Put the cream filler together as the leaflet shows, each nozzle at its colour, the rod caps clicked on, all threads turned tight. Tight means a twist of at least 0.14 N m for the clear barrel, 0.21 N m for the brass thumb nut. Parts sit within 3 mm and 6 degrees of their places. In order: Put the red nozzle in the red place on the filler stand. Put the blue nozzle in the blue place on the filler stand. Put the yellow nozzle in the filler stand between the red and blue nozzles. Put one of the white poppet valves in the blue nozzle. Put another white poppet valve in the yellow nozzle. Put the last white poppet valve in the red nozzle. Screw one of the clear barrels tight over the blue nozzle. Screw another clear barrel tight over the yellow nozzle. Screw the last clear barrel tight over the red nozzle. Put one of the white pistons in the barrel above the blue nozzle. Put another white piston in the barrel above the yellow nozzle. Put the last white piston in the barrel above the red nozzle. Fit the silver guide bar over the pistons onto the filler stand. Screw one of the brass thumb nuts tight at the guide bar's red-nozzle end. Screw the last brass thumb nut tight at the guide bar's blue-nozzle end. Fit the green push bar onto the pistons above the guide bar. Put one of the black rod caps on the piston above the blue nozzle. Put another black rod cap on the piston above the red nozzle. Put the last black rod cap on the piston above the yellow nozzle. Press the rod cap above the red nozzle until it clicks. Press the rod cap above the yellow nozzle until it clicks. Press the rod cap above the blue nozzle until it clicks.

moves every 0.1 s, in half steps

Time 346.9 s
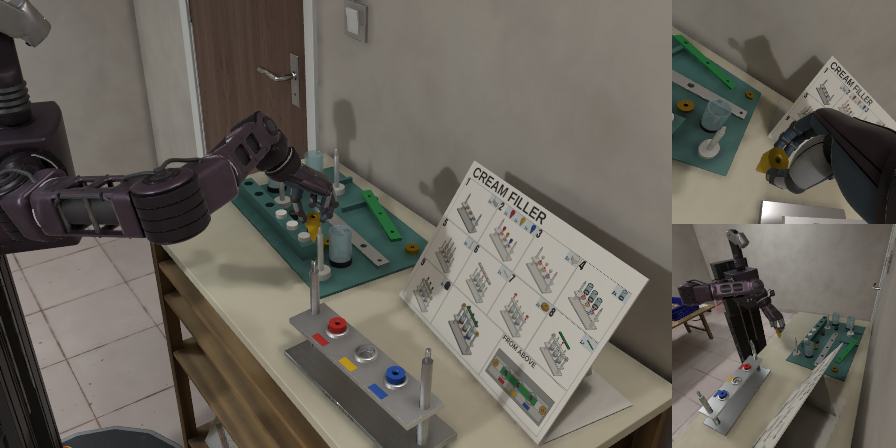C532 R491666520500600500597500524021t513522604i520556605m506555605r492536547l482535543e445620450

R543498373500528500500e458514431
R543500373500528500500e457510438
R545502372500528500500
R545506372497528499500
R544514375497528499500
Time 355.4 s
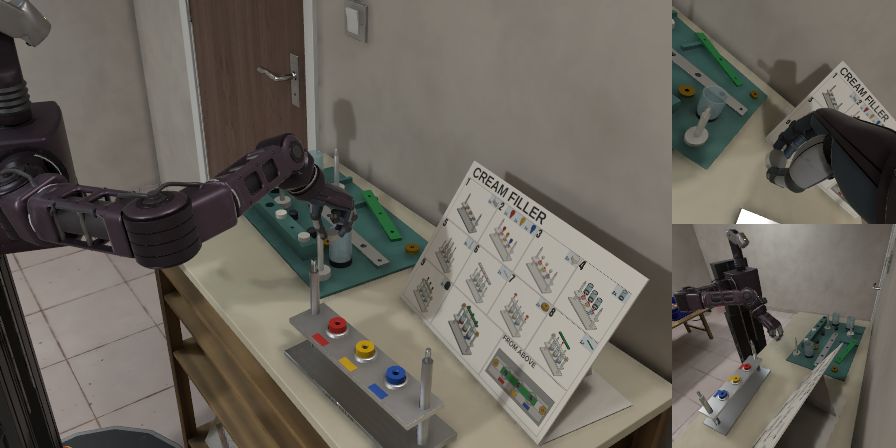C532 R500670513500600500590500545018t513524604i520555605m505554605r491535548l482535543e443625444

R543510377500528500500r500501499e466512452
R543512377498530501500e467508458
R543514377497530499500
R542516375499530498500
R543518377499528498500
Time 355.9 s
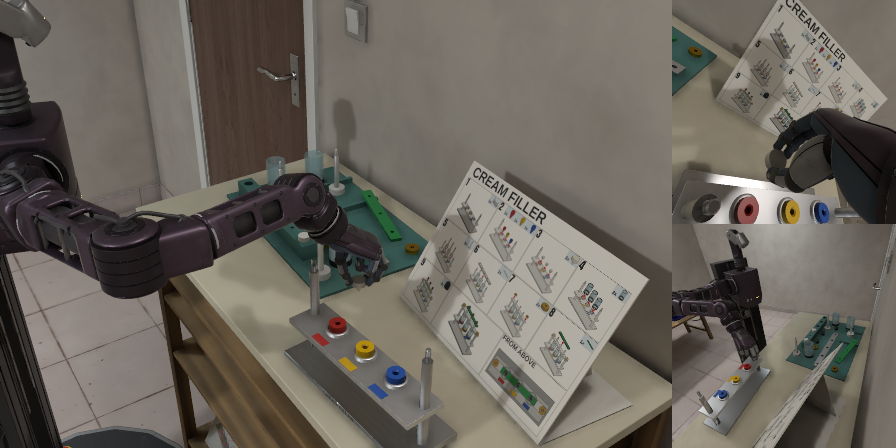C532 R511673482500600500598500521018t513524604i520555605m505554605r491536547l482535543e435629434

R543520377500530500500
R544522379498530501500
R544526379497530499500
R538528389497526499500
R524520429499516498500
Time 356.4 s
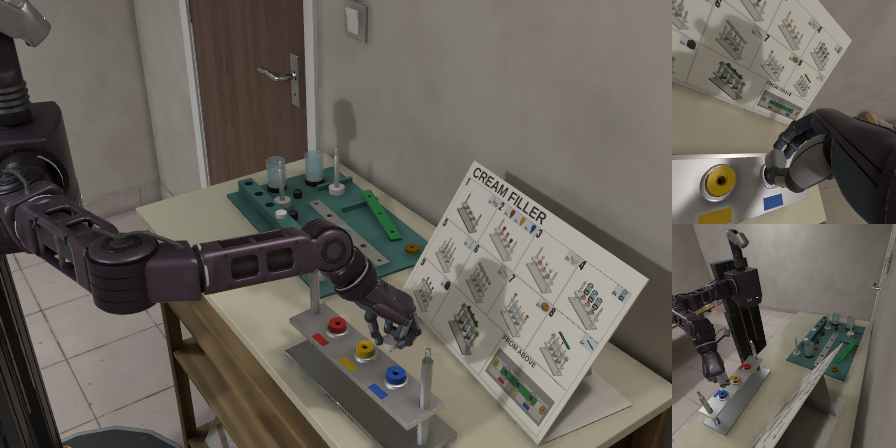C532 R522680451499600500600501497018t513524604i520555605m505554605r491536547l482535543e434633433

R509508472
hold
hold
hold
hold
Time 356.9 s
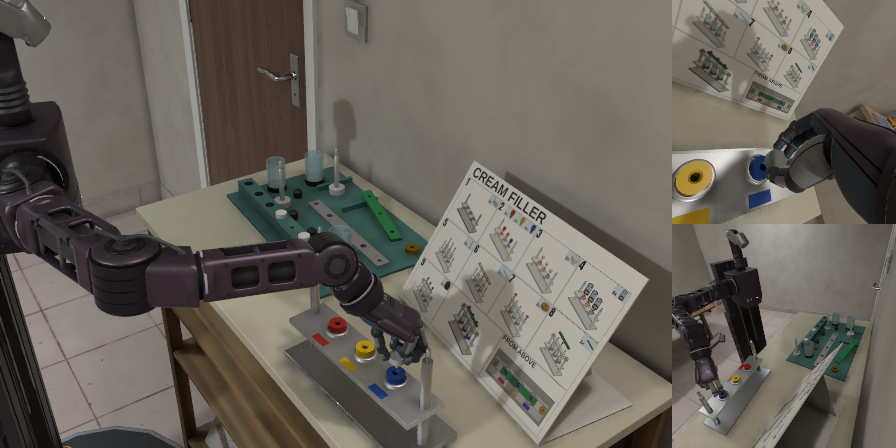C532 R523681447500600500600500494018t513524604i520555605m505554605r491536547l482535543e434633433

R498514501
R498530501
R496532502
R496524502
R496512502
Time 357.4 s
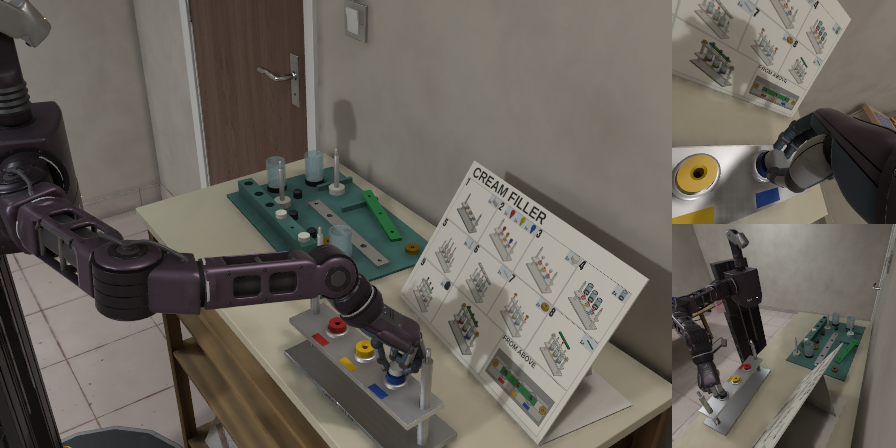C532 R523686447500600500600500494018t513524604i521555605m505554605r491536547l482535543e434635433

Rt501508498i499495499m500497499
R499500503t500503500i499498500m500499500
Rt500499500i500501500m500501500
Rt500497500i500503500m500503500
Rt500496500i500504500m500504500
Rt500497500
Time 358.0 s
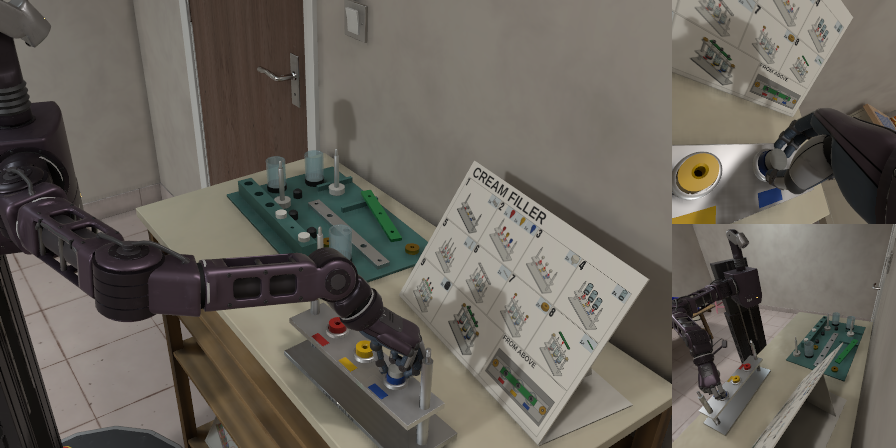C532 R523687447500600500600500494024t512521605i520558605m505557605r491536547l482535543e435636433

Rm500503500r500500501l500500501
Rr500499503l501498503
R496490506r500497504l500498504e500492500
R488454526500494500500r500499505l500499502e494474496
R479420552500486500500t500498500i500502500m501502500l500500501e490464494
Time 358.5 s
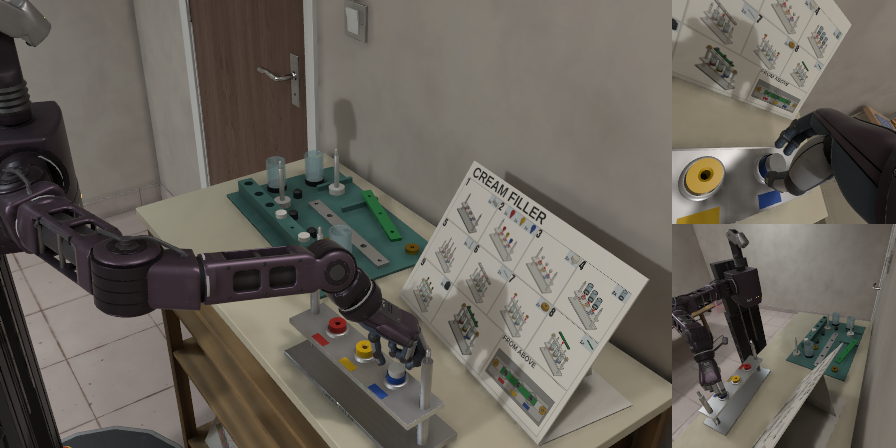C532 R522682450500600500600500496028t512519605i520560605m505560605r492534552l482533546e434634433

R465416585500478500500r500500503l500500501e490470494
R457436609500472500500
R452460623500468500500m500501500r500500502l500500501
R450476628500466500500r500500502l501500501
R451488630500466500500l501500501
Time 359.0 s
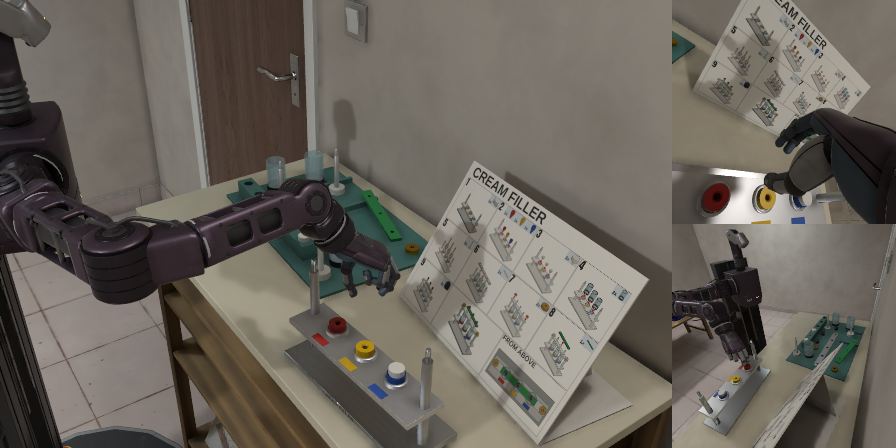C532 R512670478501600500598499521032t512517605i520561605m505562605r492534555l482533548e433628433

R450496632501466502500l500500501
R449502631501466502500l500500501
R449506631501464502500l500500502e532490538
R451510630500466500500e535490545
R449512631500466500500e538492553
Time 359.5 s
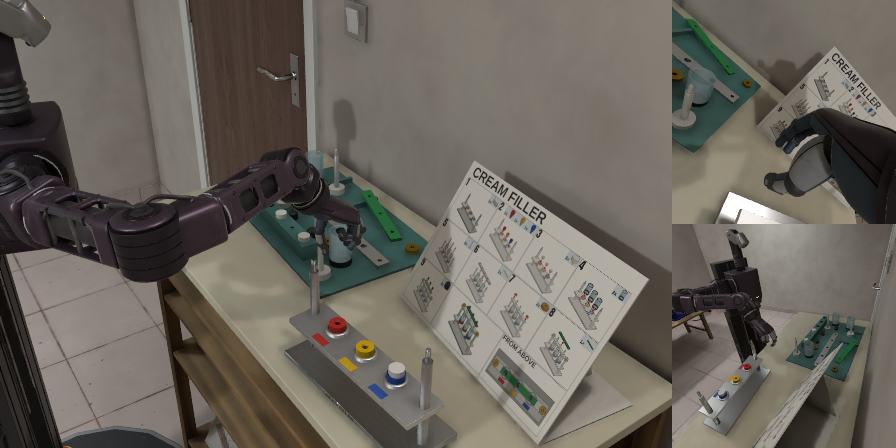C532 R500671509500600499588500548032t512517605i520561605m505562605r492534556l482533550e440626441

R449516631500466500500e538496557
R449518629503466501500e539500563
R450522628503466501500e539500572
R450522626500466500500
R450526626500466500500
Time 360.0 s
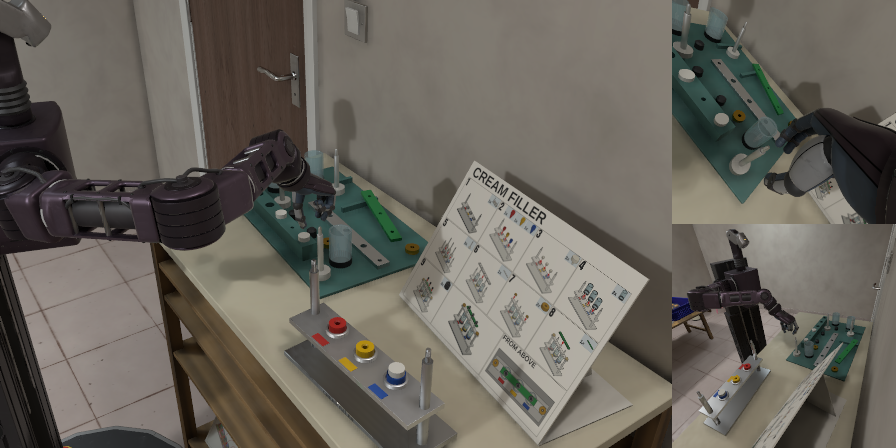C532 R488676541500600499570500572032t512517605i520561605m505562605r492534556l482533550e450625458

R452528627500466500500
R454530626502466499500
R451532625502468499500
R450536624502468499500
R451540621500468500500
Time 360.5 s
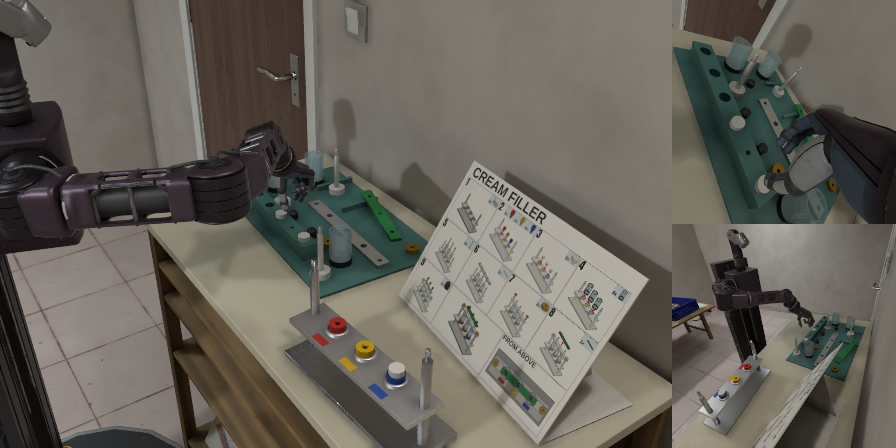C532 R477684569500600500549500587032t512517605i520561605m505562605r492534556l482533550e457630482

R453552615500470500500
R459558604502472499500
R474542566502482499500
R489518528
hold
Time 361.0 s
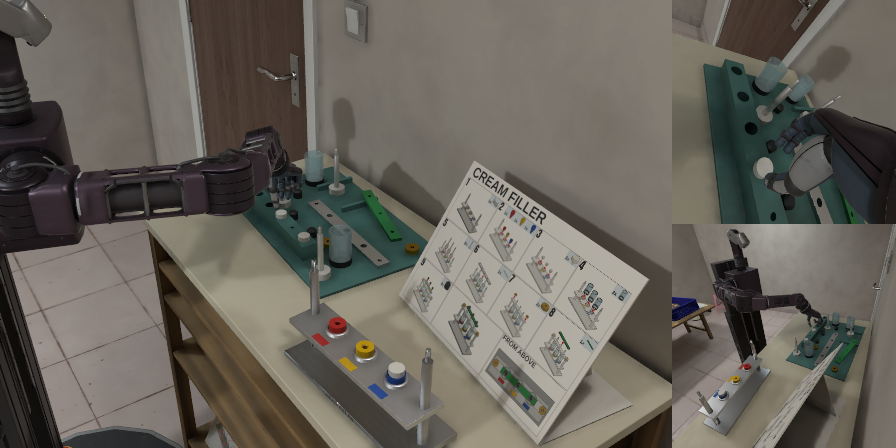C532 R469694589500600500532500595032t512517605i520561605m505562605r492534556l482533550e456638501

hold
hold
hold
R498520501
R498540501t501501500
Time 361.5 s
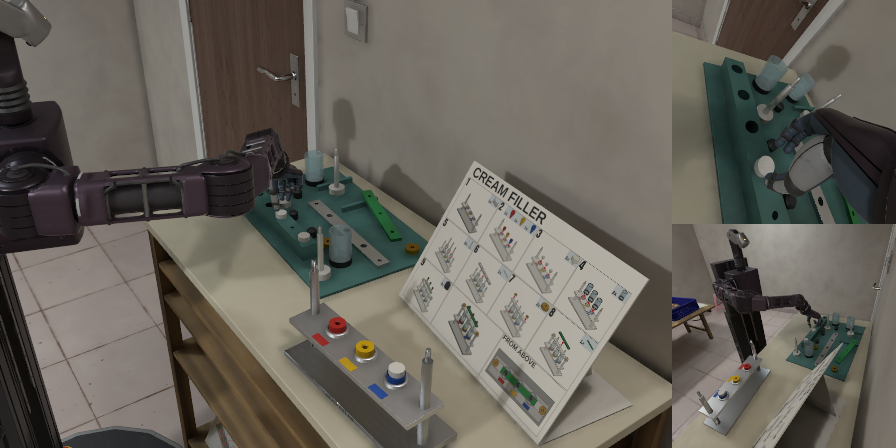C532 R470697589500600500532500595032t512517605i520561605m505562605r492534556l482533550e456639501

R498542501t501506499i499497499m500498499r500500499l500500499
R498526501t500505500i500495500m500496500r500500499l501500500
R496512502t500505500m500496500r500501500
R496504502t500503500i500496500m500496500r500500501
Rt500501500i500495500m500496500
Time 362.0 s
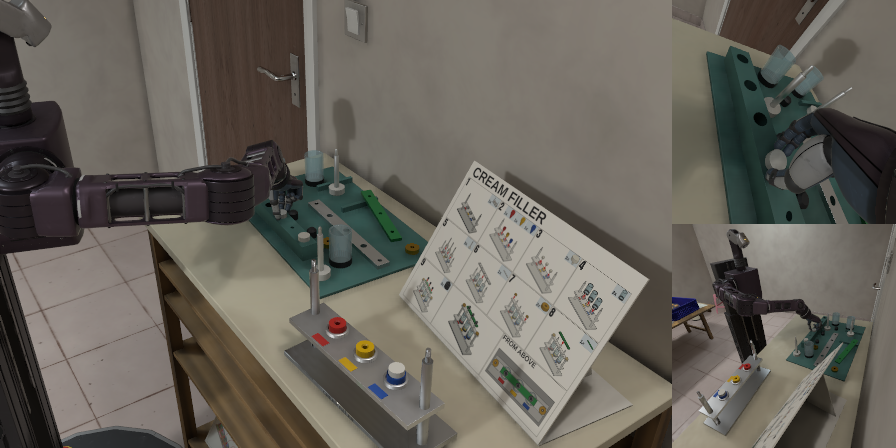C532 R469702589500600500532500595022t512522604i520556605m505557605r492534556l483533550e456643502

Rt500499500i500495500m500496500
Ri500501500m500496500
Rm500496500
Rm500496500
Rt501505499i500496499m500499499r500500499
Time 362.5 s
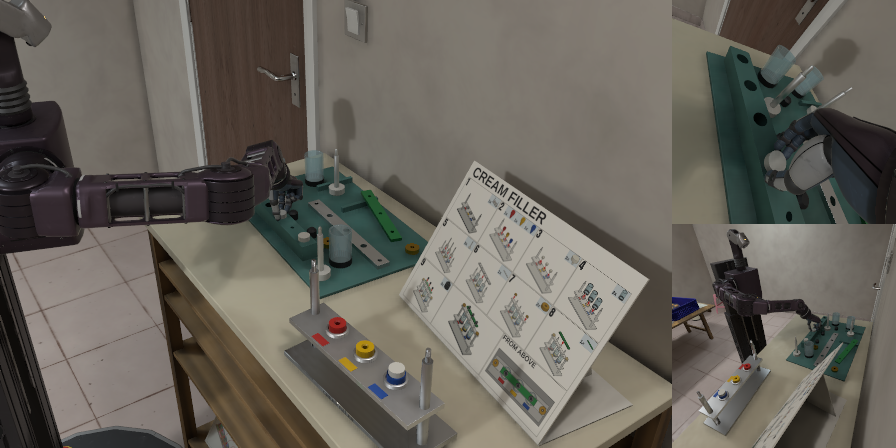C532 R469702589500600500532500595022t512520605i520556605m505553605r492534556l483533550e456643502

Rt501509498i499494499m500499499r500500497l500500498
R497490499t500507498
R497444499t500506499l500500498
R501396493500502500500t500507499m500497499r500500498l500500498
R512380461500508500500t501508499i500495499m500496499r500500498l500500498e503418456
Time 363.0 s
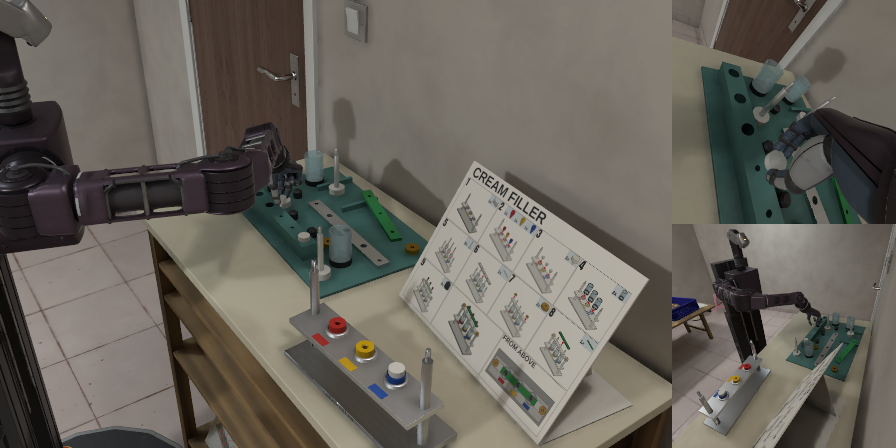C532 R470689588500600500533500594020t512522604i520554605m506554605r492534553l482533547e456637500

R525398422500516500500r500500498e502428421
R533424389500524500500t501509498r500500498l500500498
R540444375500526500500t501511497i499495498m499496498r500500498
R542460369498526501500t501512497i499494499m499495498r500500498l500501498
R543468368498528501500i499494498r500501498
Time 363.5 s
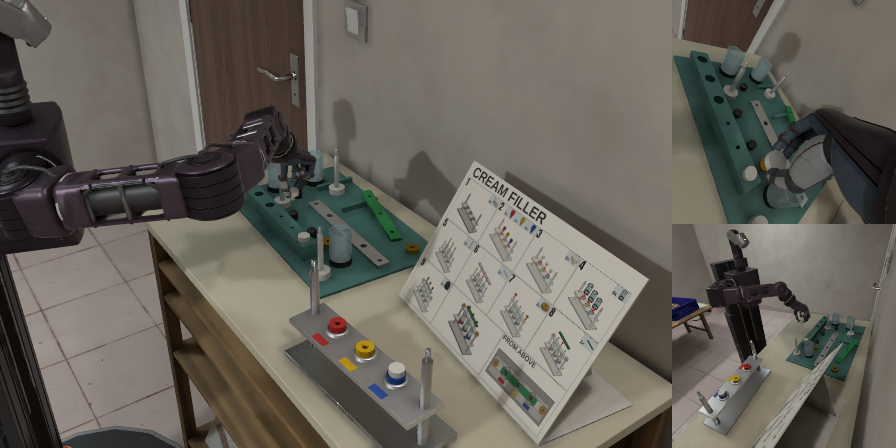C532 R479673560500600500551499586019t512522604i520554605m505553605r492533550l482534545e455625476

R543474367498528501500l500501498
R543478367500528500500
R543482367500528500500e460498404
R543486368498528501500r500501499l500501499e455496411
R543490367498528501500t501509498m500496499
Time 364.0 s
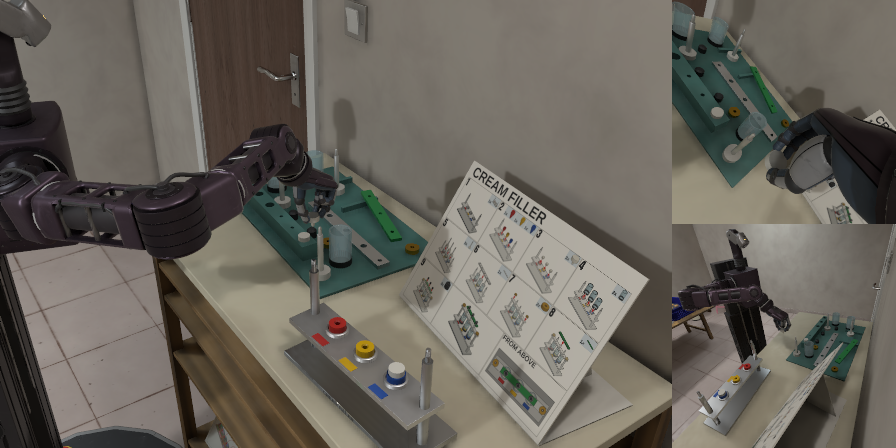C532 R491668526500600501570500571018t512522604i520554605m505553605r492535548l482535543e446624451

R543494367498528501500t501508498i499495499m500497499
R544496366498530501500t501507498r499501499
R544500366500530500500
R543504367499528498500
R543510367497528499500t501509498
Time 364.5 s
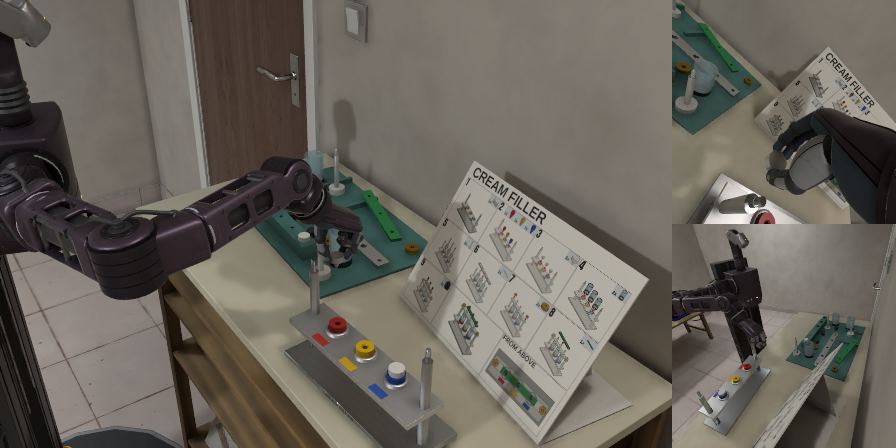C532 R502668493500600501585500552019t512522604i520554605m505553605r491536547l482535542e435628434

R543516367497528499500t501510498m500496498e466512465
R542528371498528501500t501511497i499494498e474512475
R539550382499526498500m500495498
R531568403499520498500
R520554440499512498500
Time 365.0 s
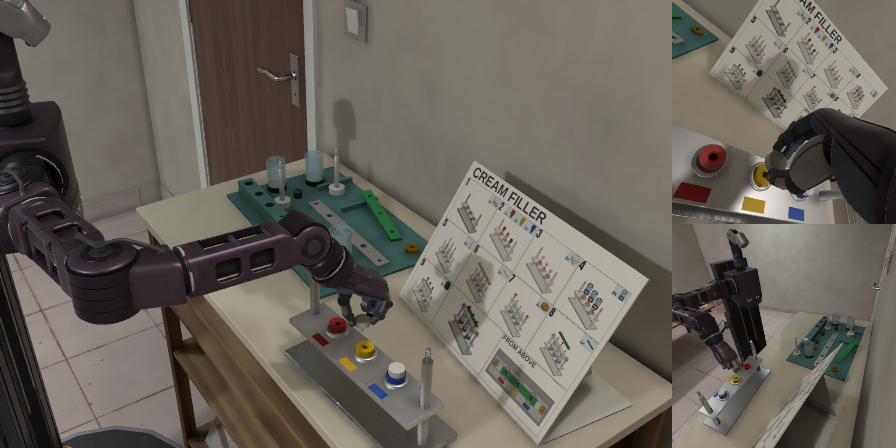C532 R512679464500600500594500533019t512522604i520553605m505553605r491536547l482535542e429632428

hold
R500500500
Rt501508499i499496499m500498499
hold
hold
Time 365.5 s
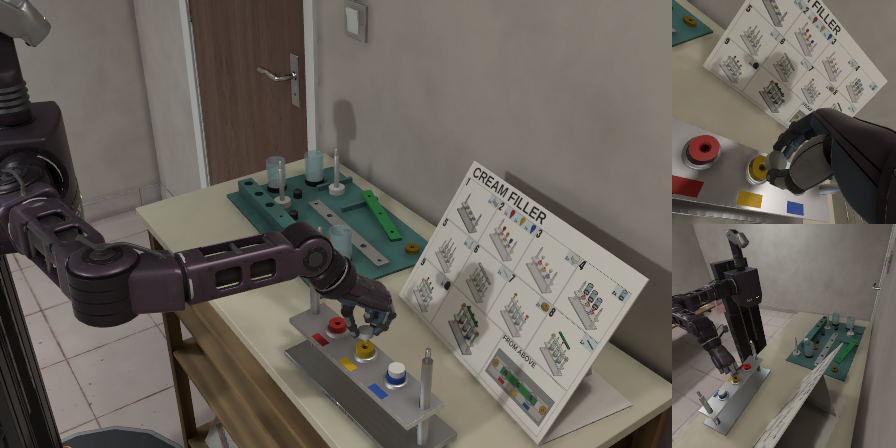C532 R512681462500600500595500532019t512522605i520554605m505554605r491536547l482535542e429634428

R499516503m500497499
R497530504
R497534504
R499522503
R499512503
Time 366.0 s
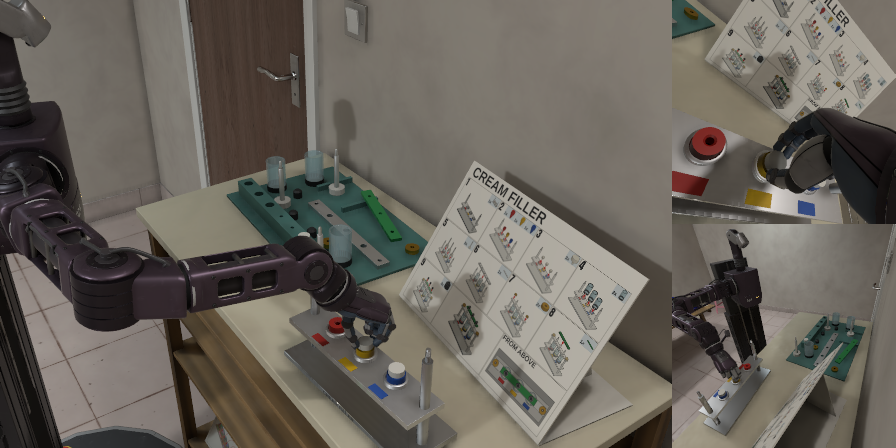C532 R512687463500600500595500532019t512522605i520554605m505554605r491536547l482535542e429635428

Rt501506499i499496499m500498499
Rt500502500i500499500m500499500
R498500501t500499500i500501500m500501500
Rt500497500i500503500m500503500
Rt500496500i500505500m500505500
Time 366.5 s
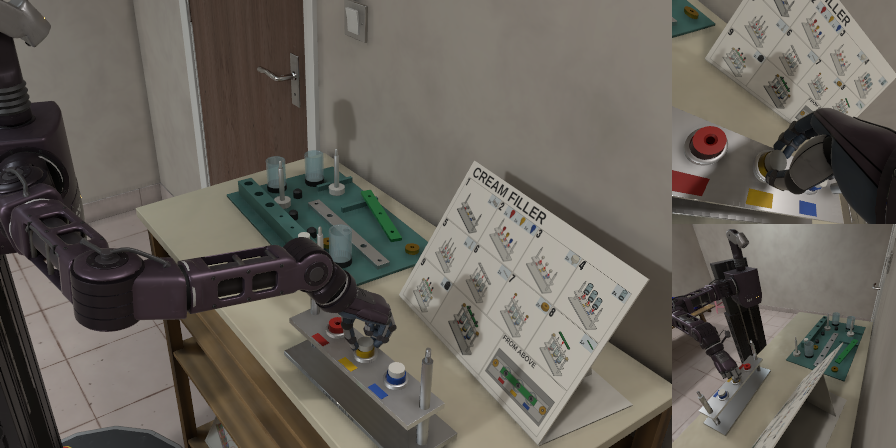C532 R512687463500600500595500533023t512520605i520556605m505555605r491536547l482535542e429635428

hold
Ri500503500m500503500r500499502l500499501
Rt501500500i500502500r500498505l501498504
R496492506m500501500r500500504l500499503
R492456524500496500500r500500502l501498503
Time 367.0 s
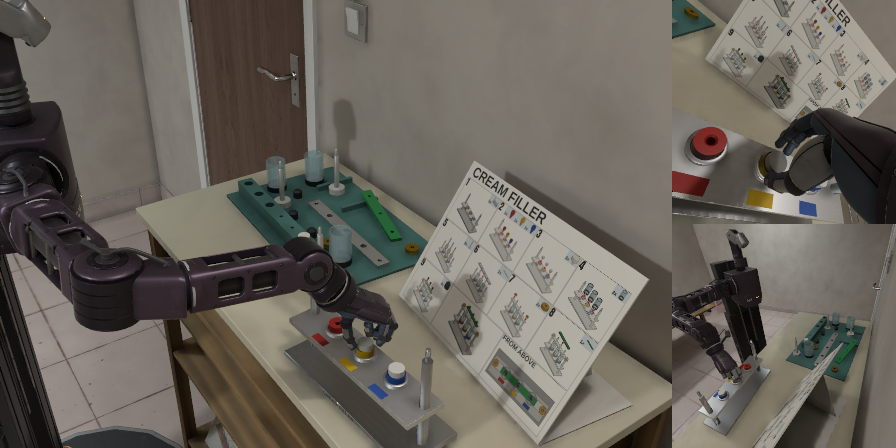C532 R512686463500600500595500533030t512518605i520560605m505559605r491535551l482534546e429635428

R485418547500490500500t500499500i500502500m500502501r500500502l500499503
R475416583500480500500l501499503
R469440610500472500500i500501500m500502500l500500503e521472521
R464468628498466501500r500500502
R462482634500466500500
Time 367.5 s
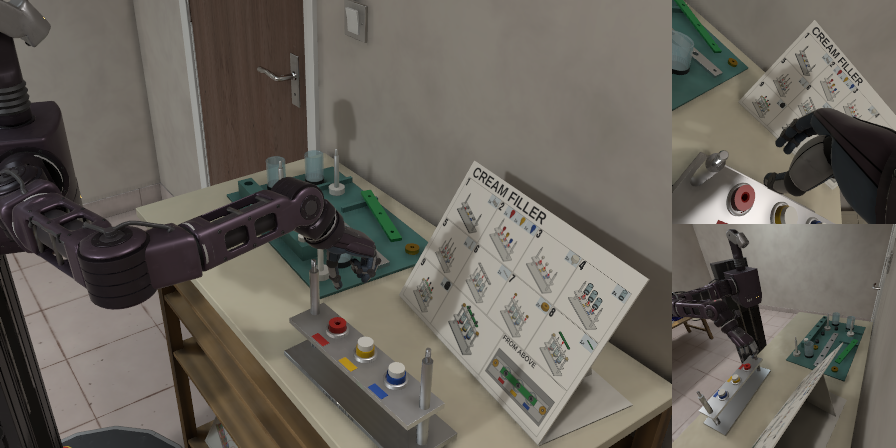C532 R506671486500600499586500551032t512517605i520562605m505562605r491534554l482533549e433629432

R462494634500466500500r500500502
R462500634501466502500
R462506634501466502500e545490556
R461510632500466500500e545494561
R461516632502466499500e542494564
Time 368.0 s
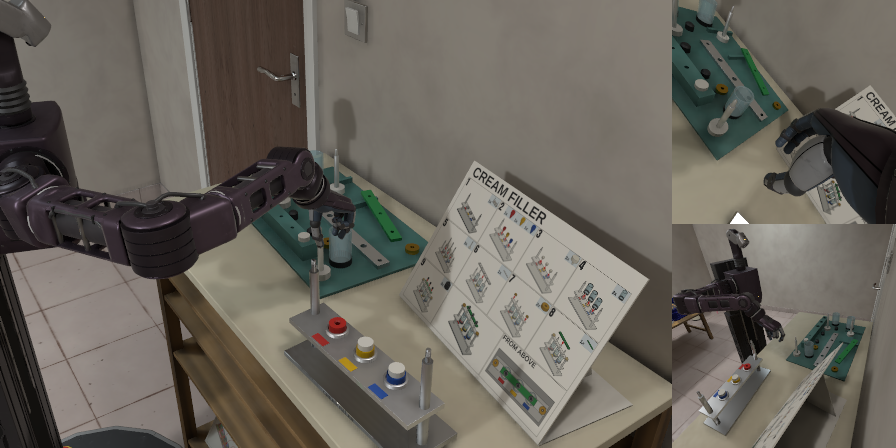C532 R496672519500600499567500574032t512517605i520562605m505562605r491534555l482533550e443627444

R459522633502466499500
R462526629500466500500
R464532628500468500500
R465542626500468500500
R465552621502470499500
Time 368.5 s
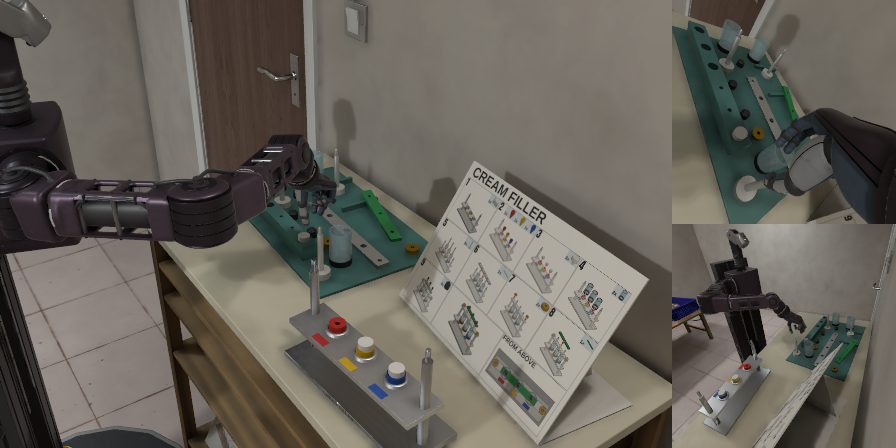C532 R488681551500600499544501590032t512517605i520562605m505562605r491534555l482533550e453630465

R468572604502474499500
R472584585502478499500
R483560548
R492526520
hold
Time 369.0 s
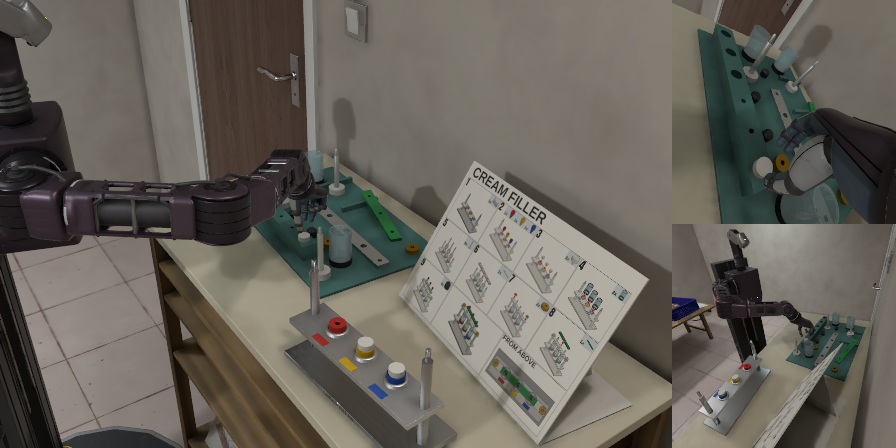C532 R483694565500600500533500595032t512517605i520562605m505562605r491534555l482533550e457639480

hold
hold
hold
R498520501
R498540501t500502500i500499500
R496542502t501506499i500497500m500498500e500518504
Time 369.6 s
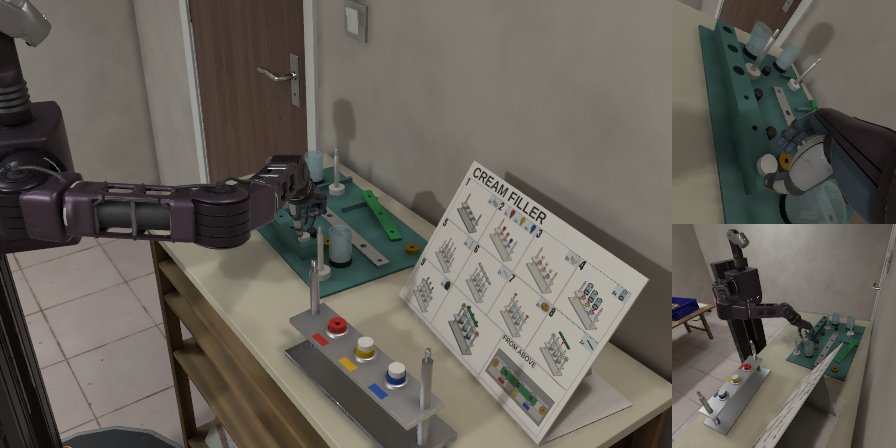C532 R483698565500600500533500594032t512517605i520561605m505562605r491534555l482533550e457641480

R498526501t500506500i500495500m500495500e501508506
R498512501t500506500i500494500
Ri500494500m500495500
Rt500499500i500494500m500495500
Rt500499500i500500499m500495500
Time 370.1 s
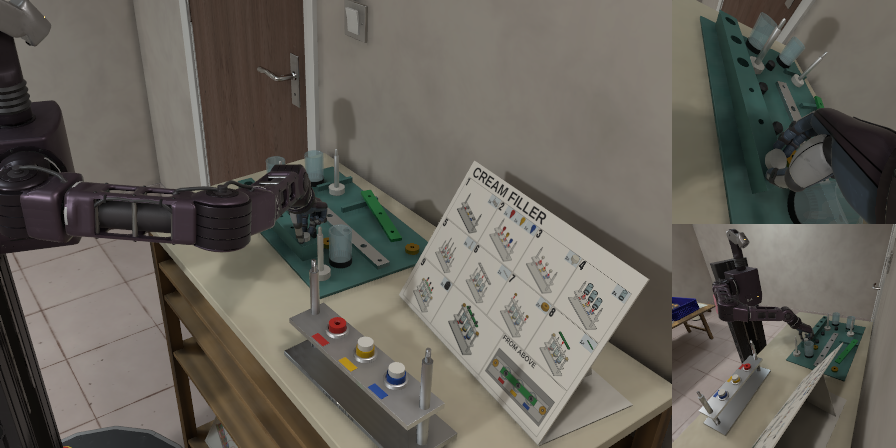C532 R483702565500600500533500594021t512523605i520556606m505556605r491534555l482533550e457642481

Rm500495500
Rm500497500
Rt501507499i499495500m500499499
Rt501511497i499493499m500497498r500500498l501501498
Rt501508498i499495499m500498498
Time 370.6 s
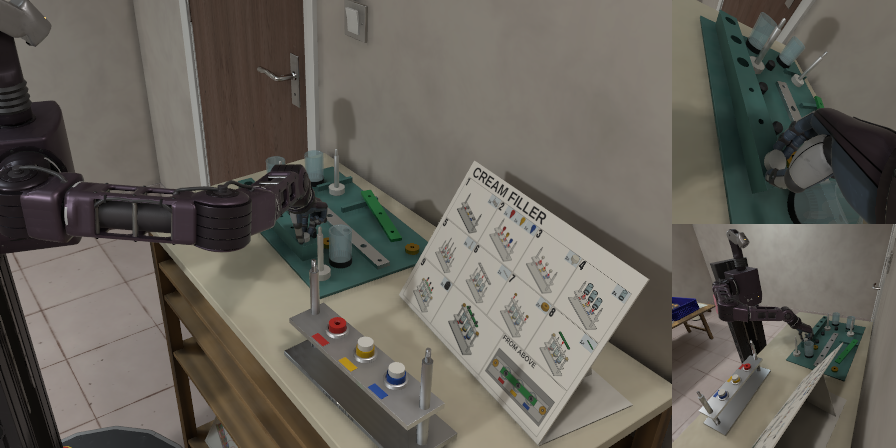C532 R483702565500600500533500594019t512522605i520554605m505553605r491534555l482533549e457642481

R496490502500498500500m500497499r500500498
R496448502t501508498i500495499r500500498l500500498
R499402498500500500500t501509498m500496499r500500498
R502384481500506500500i499494499r500500498l500500498
R505396455500512500500t501509498r500500498l500500498
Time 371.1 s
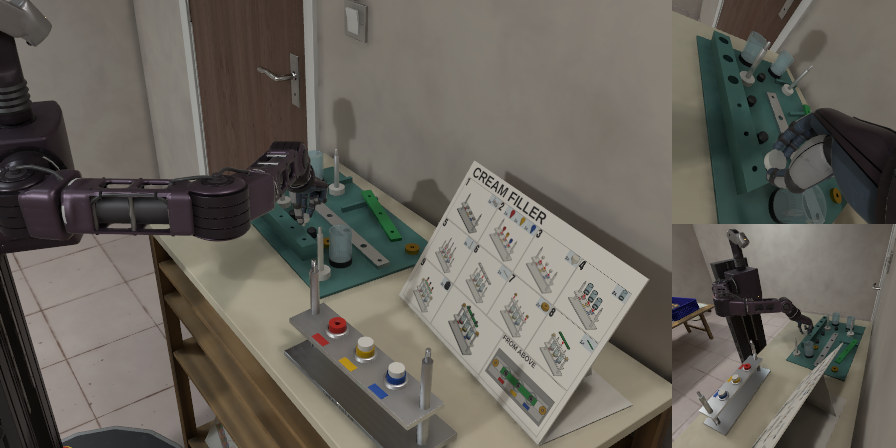C532 R483687564500600500533500594019t512522604i520554605m505553605r491534551l482534546e457634478

R514414422500520500500t501510498r500500498
R519432400498526501500t501511497i499493498r500500498l500501498
R522442388498530501500t501512497m500495498r500501498e468466411
R521446386500530500500r500501498l500501498e462470412
R520450384500530500500t501512497e456476412
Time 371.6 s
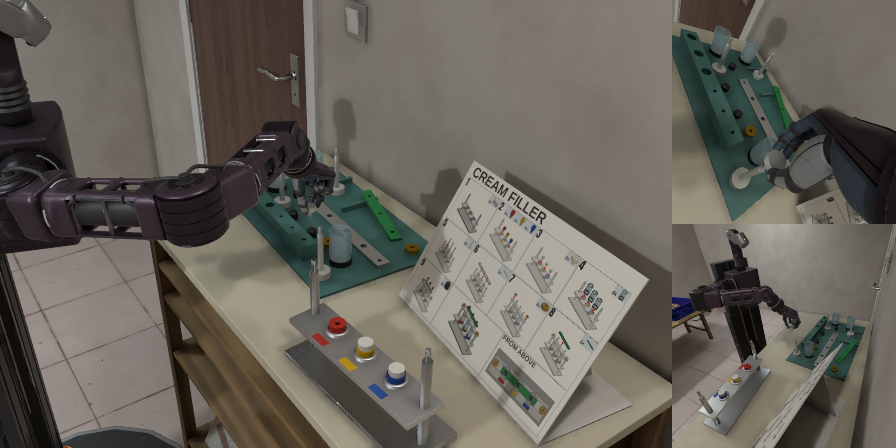C532 R489670539500600500553499585018t512522604i520554606m505553605r492535548l482535544e450625458

R519456382498530501500r500501499
R523460381498532501500
R523462381498532501500
R524468378500532500500
R523476376500532500500
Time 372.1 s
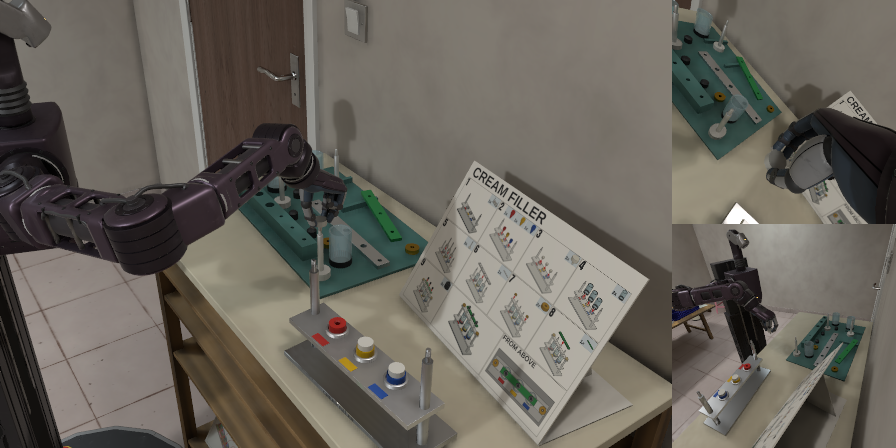C532 R494661513500600500572500570018t512522604i520554606m506553605r492536547l482535543e438623439

R523490376497532499500
R524506378497532499500e455512453
R522538392498528501500e457522456
R519568409500524500500e466528465
R511600444500516500500
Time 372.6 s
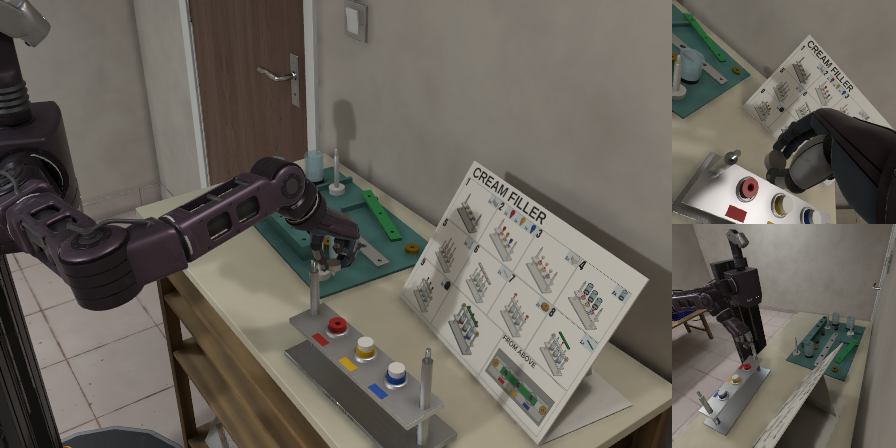C532 R500665481500600500588500547018t512522604i520554606m506553605r492536547l482535543e428628428

R503610474
R498578496
R498532501
hold
hold
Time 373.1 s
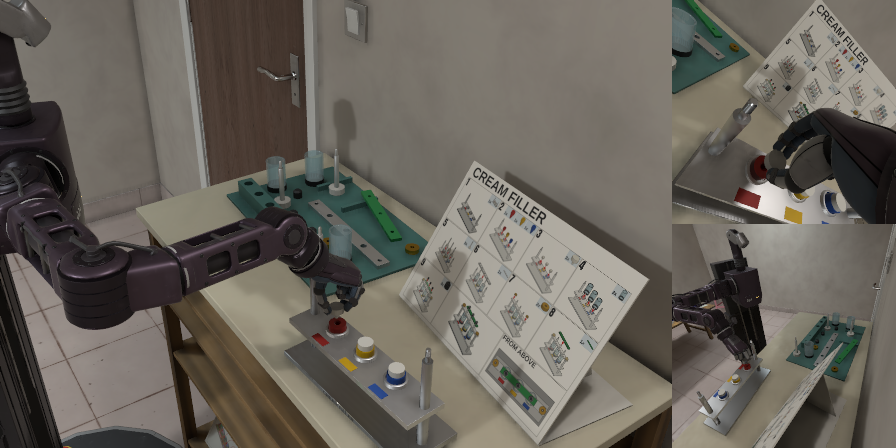C532 R501681477500600500590500544018t512522604i520554606m506553605r492536547l482535543e427633426

hold
R499514503
R501530502
R500534500
R498524501
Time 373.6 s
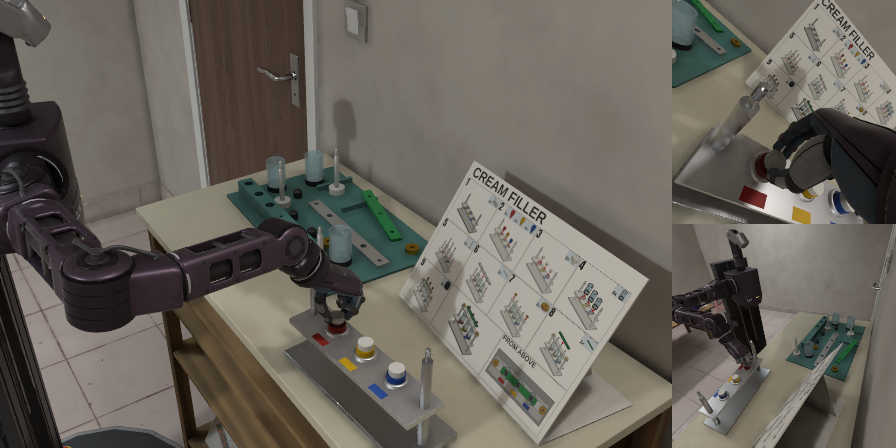C532 R501685477500600500590500544018t512522604i520554606m506553605r492536547l482535543e427634426

R498512501
Rt501509498i499494498m500496498
R499500503t500503500i500498500m500499500
Rt500499500i500501500m500501500
Rt500497500i500504500m500504500
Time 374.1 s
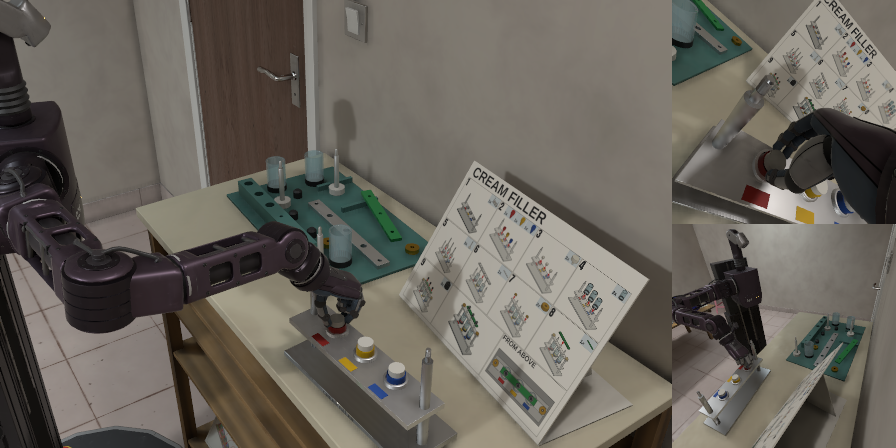C532 R501687477500600500590500544021t512521605i520555606m506554605r492536547l482535543e427635426

Rt500496500i500505500m500505500
hold
Rt500499500i500504500m500504500r500499502l500499502
Rt501500500i500502500r500499503l501498504
Rl500499503
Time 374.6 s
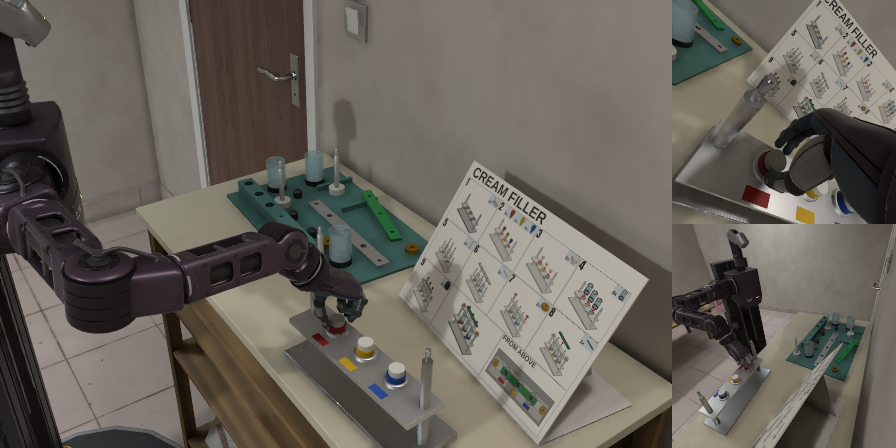C532 R501687477500600500590500544030t512518605i520560606m506560605r492535550l482533545e427635426

Rr500498503
R499492498500502500500r500499505l500500501
R503458479500508500500
R506426462500512500500l501500501
R503438470498510501500l500500501
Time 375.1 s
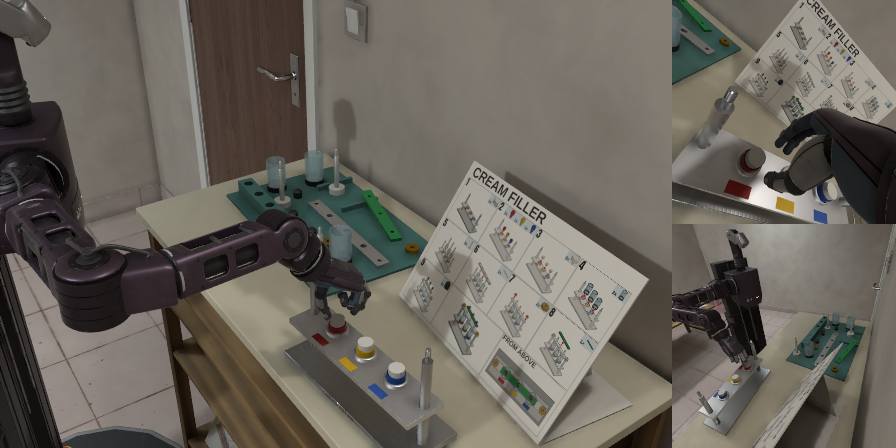C532 R502678472500600501592500539030t513518605i520560606m506560605r492534555l482533547e426633425

R501472488l500500501
Rl500500501
Rl500500501
Rl500500501
R496498502l500500501 B500500502
Rl501500501 B500500508
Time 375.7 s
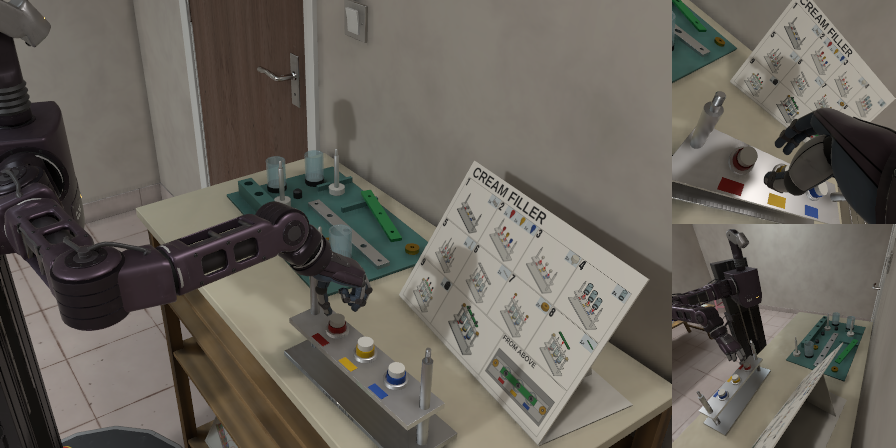C532 R503677472499600500592501539030t513518605i520560606m506560605r492534555l482533549e426632425

B500500517
B500501526
Rl500500501 B500501535
B500501544
B500501551
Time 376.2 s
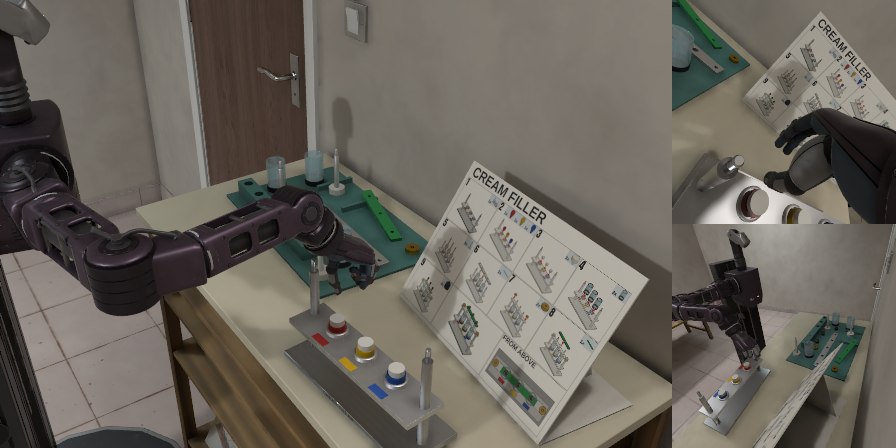C532 R507676488500600500588501548030t513518605i520560606m506560605r492534555l482533550e435632434

B500501558
B500501565
B500501570
B500501574
B500501579
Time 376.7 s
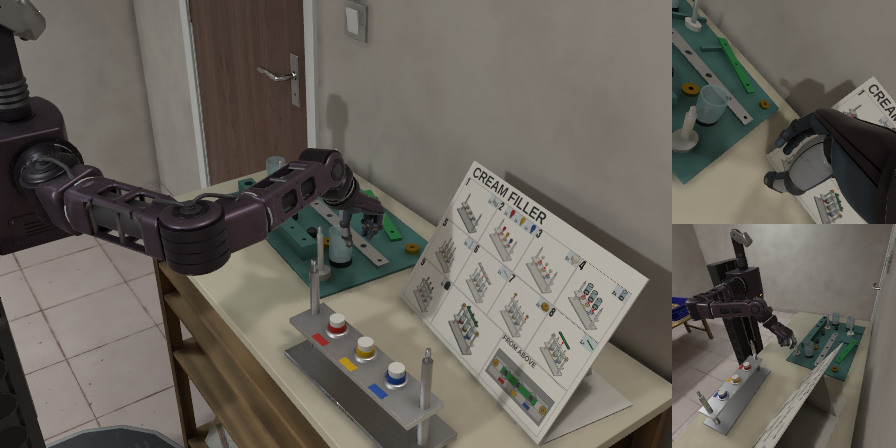C532 R511676527500600500573501568030t513518605i520560606m506560605r492534555l482533550e454632457

B500501581
B501501583
B501502583
R498500501502500499500 B500502584
B500502582
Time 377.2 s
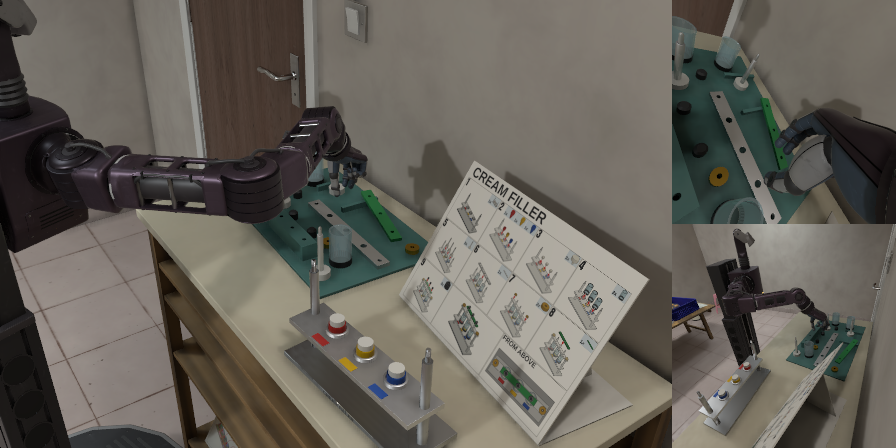C532 R502677575500600500549500587030t513518605i520560606m506560605r492534555l482533550e469633491

B500501580
B500501576
B500501572
R497498499 B500501567
B500501562
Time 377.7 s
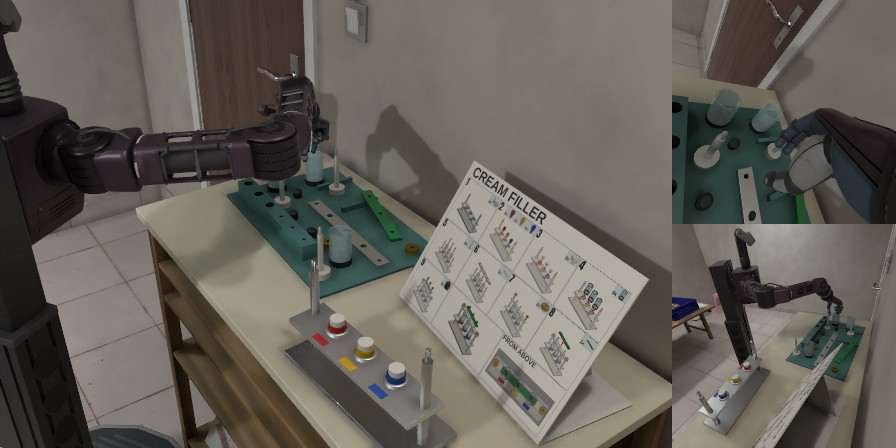C532 R482677615500600500524500597030t513518605i520560606m506560605r492534555l482533550e473633525

B500501555
B500501547
B500501539
B500500530
B500500521
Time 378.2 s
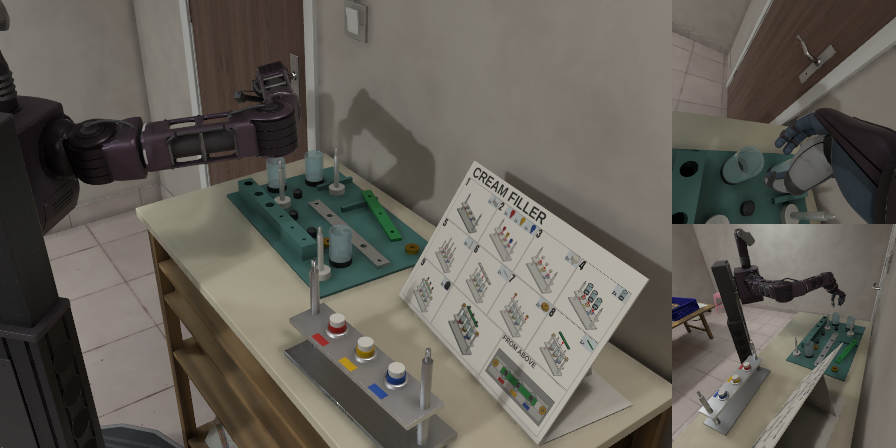C532 R465677635500600500507500600030t513518605i520560606m506560605r492534555l482533550e471633545

B500500512
hold
hold
hold
R499542498500502500500t500492500i500509500m500509500
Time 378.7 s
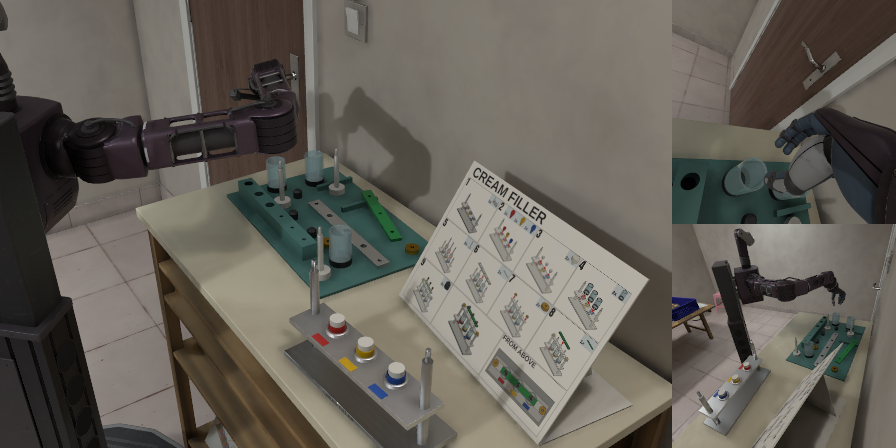C532 R462677637500600500505500600030t513518605i520560606m506560605r492534555l482533550e471633547

R500580500t500488500i500512500m500512500
R502570499499502498500
R499530498
hold
hold
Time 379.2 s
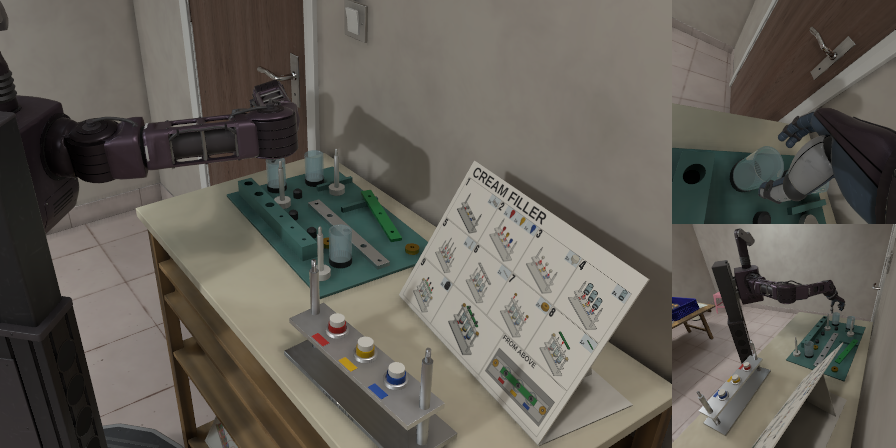C532 R463688637500600500507500600053t513506605i520572606m506572605r492534555l482533550e471636548

hold
R498520501
R501542502t500503500i500497500m500497500
R498544501t500505500i499498500
R498528501t500504500i500496500m500496500
